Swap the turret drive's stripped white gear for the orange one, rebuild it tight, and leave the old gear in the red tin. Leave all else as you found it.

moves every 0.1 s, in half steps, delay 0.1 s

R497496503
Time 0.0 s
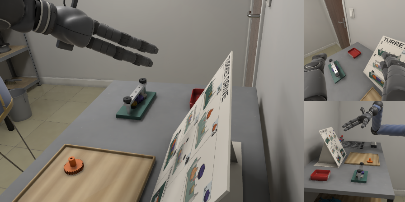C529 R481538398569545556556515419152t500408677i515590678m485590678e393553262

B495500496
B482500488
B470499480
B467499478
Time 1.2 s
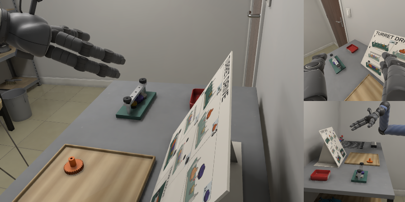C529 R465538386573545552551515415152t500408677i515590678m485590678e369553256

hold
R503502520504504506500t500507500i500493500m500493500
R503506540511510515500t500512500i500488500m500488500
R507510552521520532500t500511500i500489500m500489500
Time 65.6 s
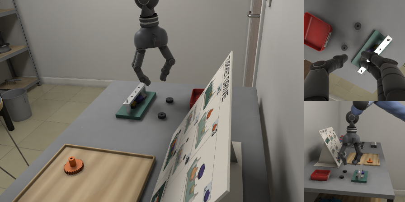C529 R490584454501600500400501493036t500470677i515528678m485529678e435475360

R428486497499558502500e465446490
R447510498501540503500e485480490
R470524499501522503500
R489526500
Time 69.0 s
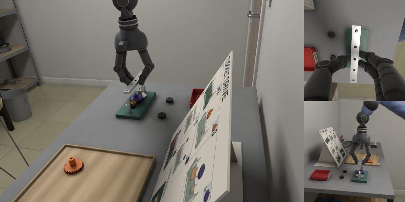C529 R482585450500600500405500531017t500480677i515520678m485520678e432471358

R593534462e519528516
R572550471499498497500
R551558480
R526560489
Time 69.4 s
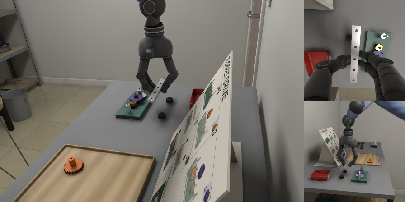C529 R500594444499600500404499529017t500480677i515520678m485520678e436478360

R510550497
R499538502
R497524503
R497512501
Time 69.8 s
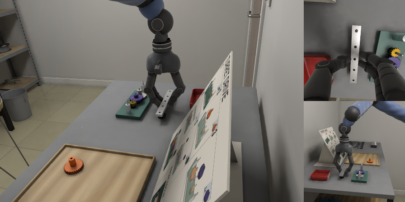C529 R503604442500600500404500529017t500480677i515520678m485520678e439484360

R497504501t500509497i500493498m500493498
R499500502t500503499i500498499m500498499
Rt500499500i500501500m500501500
Rt500498500i500502500m500502500
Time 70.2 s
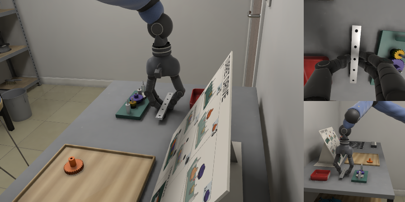C529 R503606442500600500404500529018t500480677i515520678m485521678e439484360

Rt500497500i500503500m500503500
Rt500496500i500504500m500504500
Rt500493500i500505500m500506500
Rm500504500
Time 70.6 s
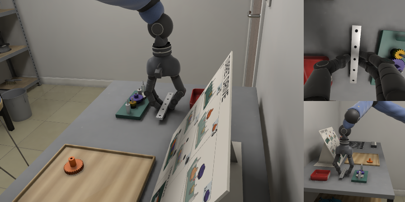C529 R503606442500600500404500529026t500476677i515524678m485524678e439484360

Rm500502500
R497496501
R497482501t500491500i500509500m500509500
R497462503t500488500i500513500m500512500e491480505
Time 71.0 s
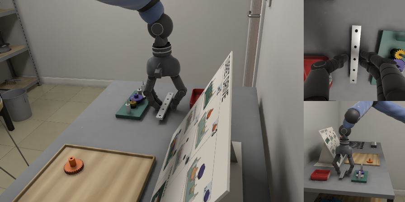C529 R503606442500600500404500529034t500471677i515527679m485527678e439484360

R489438506e485466505
R476424512t500495499e480460501
R453422520500502500500e478460495
R432432529e479464494
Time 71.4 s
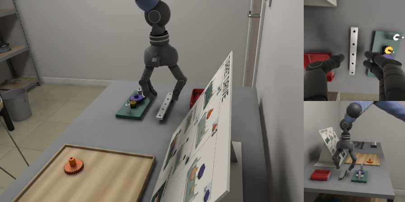C529 R499593444500600500404500529057t500459677i515539679m485539678e434475359

R419444536499502502500e481468494
R413456538499502502500e484474498
R422480533499502502500e493490497
R440502525499502502500e501502498
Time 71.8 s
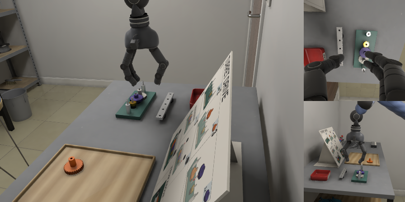C529 R483583450501600500405501531058t500459676i515540679m485539678e430469358

R465518516
R485524509
R497518503
R497506501
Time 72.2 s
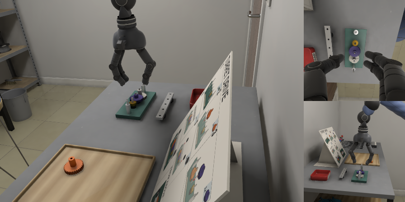C529 R477587453500600499405500532058t500459676i515540679m485539678e431471358

hold
hold
hold
hold
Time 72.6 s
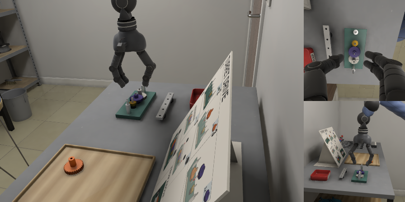C529 R477587453500600500405500532058t500459676i515540679m485539678e432471358

R499514502
R497530501
R497542503
R497544501
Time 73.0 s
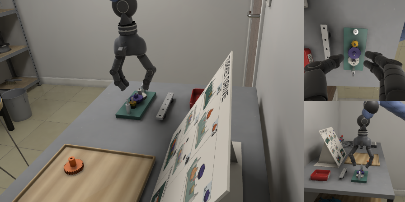C529 R477592453500600500405500532058t500459676i515540679m485539678e434474358

R497544501
R497538501e513524501
R497528503e508516501
R497520503t500504500i500495499m500495499
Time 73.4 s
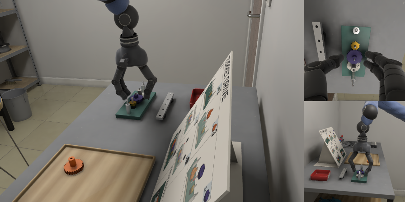C529 R477601453500600500405500532058t500459676i515540679m485539678e436478358

R497510503t500505500i500494499
Rm500495500
Rt500505500i500495500m500496500
Rt500505500i500496500m500496500
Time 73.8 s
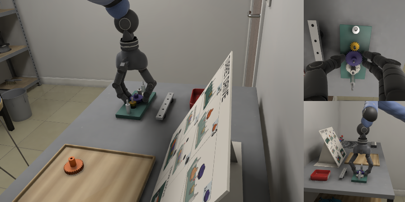C529 R477603453500600500405500532047t500464676i515534678m485534678e436479359

Rt500501500i500496500m500495500
Rt500499500i500496500
Ri500496500m500496500
Ri500496500m500496500
Ri500496500m500496500
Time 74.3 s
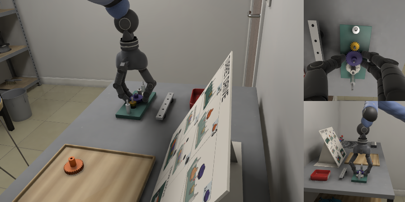C529 R476602453500600500405500532042t500464677i515528678m485528678e436479359

Ri500501500m500496500
R499494502t500503500i500499500m500499500
R500478500t500507499i500496499m500497499
R499460502t500511497i500493498m500494498
R497446501t500508498
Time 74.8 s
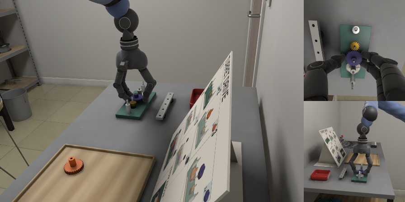C529 R477600453500600500405500532040t500466677i515528678m485528678e435477358

R496438499i500493498m500493498
R491432490t500507498e476464486
R481434477t500508498m500493498e472462474
R462460450i500493498e471478443
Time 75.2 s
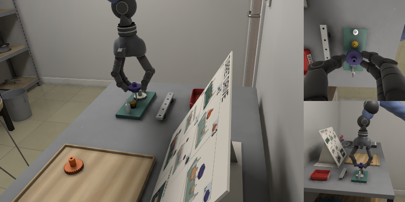C529 R476587451500600500405500532039t500466676i515528678m485527678e430470355

R446494426e473498418
R438518414e474512405
R436522414e471514406
R436526414e468516407
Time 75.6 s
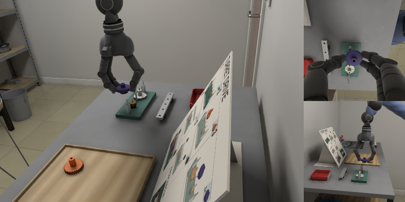C529 R465587436500600500405500532039t500466676i515528678m485527678e424470336

R438530419e471522413
R449544434e483530430
R465556453e496536451
R479558477499500502500e508536475
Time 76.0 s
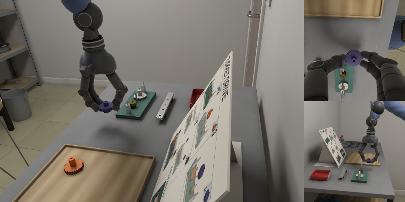C529 R454595420500600500405500532039t500466676i515528678m485527678e420475322

R492550493e515532491
R497536501
R497524503
R497514503
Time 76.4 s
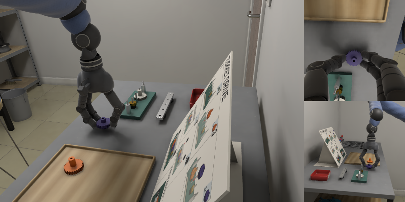C529 R453605417500600500405500532039t500466676i515528678m485527678e423480321

R497504501t500506499i500495499m500494499
Rt500502500i500498500m500498500
R497498501t500499500i500501500m500501500
R499498502500502500500t500498500i500502500m500502500
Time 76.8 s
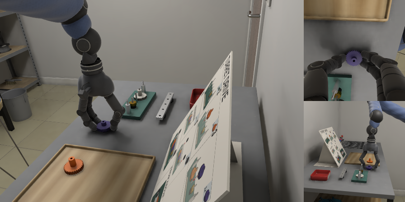C529 R452607417500600500405500532040t500465677i515528678m485527678e423481321

Rt500497500i500504500m500504500
Rt500496500i500504500m500505500
Rt500495500i500508500m500509500
Rt500498500
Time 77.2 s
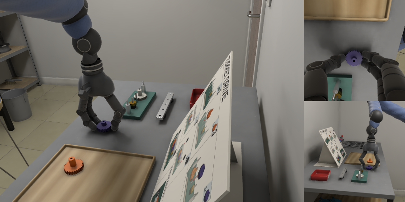C529 R453607417500600500405500533048t500461677i515532678m485532678e423481321

hold
R497486503
R497466503t500501500i500499500m500499500
R503444508t500509500i500491500m500490500
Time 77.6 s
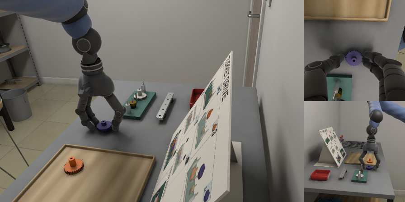C529 R452605417499600500405500532055t500460677i515538678m485538678e422480321

R510426517t500512500i500488500m500488500e482460512
R521426539t500512500i500488500m500487500
R537436564t500501500i500499500m500499500
R549454582t500504499i500497499m500496499
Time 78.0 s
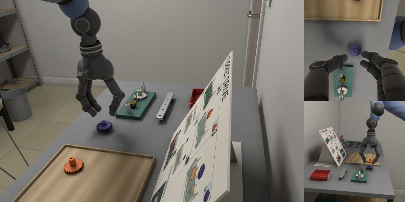C529 R455591423500600500405500532031t500472677i515526678m485526678e421472328

R557466590t500505500i500496500m500495500e531484588
R558474592t500505500m500495500e532486593
R556474592t500504500i500496500m500497500
R554474591t500503499m500498499
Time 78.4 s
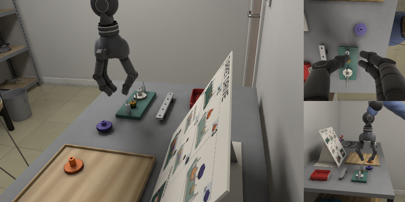C529 R467585441499600500405499532024t500476677i515523678m485522678e427468347

R553476588t500506498i500496499m500495498
R547488577t500502500i500499500m500498500
R534508559t500504499i500497499m500497499
R521522534t500497501i500501501m500502501e515514536
